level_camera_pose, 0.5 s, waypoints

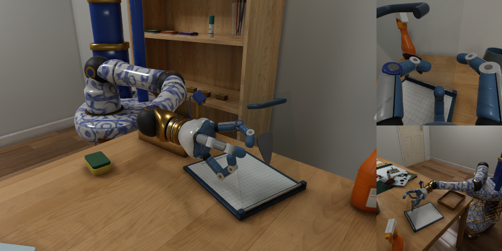R 109 251 445, 79 3 -61, -54 49 -68, 43, tips 0 -25 134, 39 23 147, -16 9 108. Camera 362, 0 39 92, 100 1 0
R527563361579503439446549432043t500500500i500500500m500500500

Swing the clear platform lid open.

R520550362567509426426516435043t500500495i501500500m500500501
